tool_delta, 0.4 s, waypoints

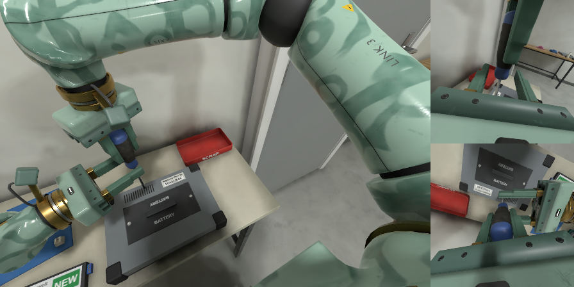R -184 269 233, -1 100 1, -51 1 -86, 29. L -187 312 229, 69 1 73, 73 0 -69, 50. Base. Camera 504, 0 73 68, 100 0 0

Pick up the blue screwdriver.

R500500499499500500471 L501500482500500500500 B500500500
